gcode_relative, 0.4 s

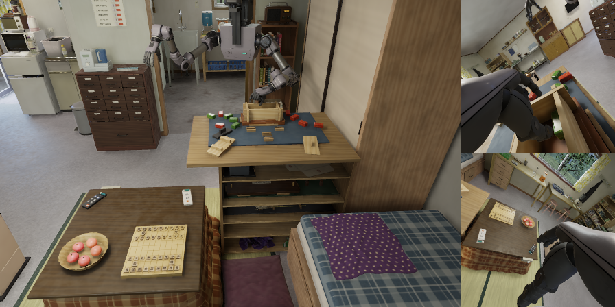R 592 -423 390, 0 0 -100, 100 0 0, 96, tips 15 -12 123, 26 105 124, 5 106 125, -16 106 122, -40 102 103. L 467 266 140, 13 -32 -94, -46 82 -34, 40, tips 15 -9 125, 24 -84 125, 5 -44 74, -11 -40 66, -27 -38 60. Base. Camera 2349 764 914, -80 -29 -52, -34 94 -1

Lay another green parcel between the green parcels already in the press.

T2 G91 G1 X50.2 Y-71.1 Z19.3 A10.4 B4.0 C-5.7 S50.8
T2 M100 (thumb) 0.0 3.4 0.0
T2 M100 (index) 0.3 -3.6 0.0
